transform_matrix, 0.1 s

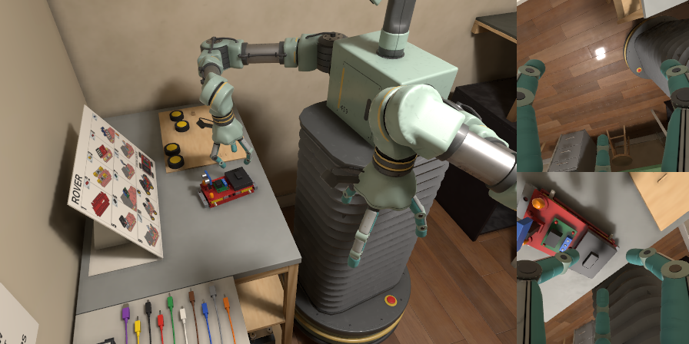R 405 -160 108, -15 -2 -99, -98 -16 15, 66, tips 0 -41 147, 35 20 147, -36 20 147. L 333 369 313, 0 0 -100, 0 -100 0, 142, tips 0 82 147, 71 -41 147, -71 -41 147. Base. Camera 681 668 825, -29 -68 -67, -91 41 -2
right matrix: 0.165 -0.975 -0.147 0.405 -0.986 -0.164 -0.023 -0.160 -0.001 0.149 -0.989 0.108; gripper: 0.066; thumb: 0.000 -0.041 0.147; index: 0.035 0.020 0.147; middle: -0.036 0.020 0.147
left matrix: 1.000 0.000 -0.003 0.333 0.000 -1.000 0.000 0.369 -0.003 0.000 -1.000 0.313; gripper: 0.142; thumb: 0.000 0.082 0.147; index: 0.071 -0.041 0.147; middle: -0.071 -0.041 0.147
base: 0.000 0.000 0.000

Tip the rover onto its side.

right matrix: 0.213 -0.967 -0.142 0.405 -0.977 -0.214 -0.004 -0.160 -0.027 0.140 -0.990 0.108; gripper: 0.070; thumb: 0.000 -0.045 0.147; index: 0.038 0.022 0.147; middle: -0.039 0.022 0.147
left matrix: 1.000 0.000 -0.003 0.332 0.000 -1.000 0.000 0.370 -0.003 0.000 -1.000 0.313
base: 0.000 0.000 0.001
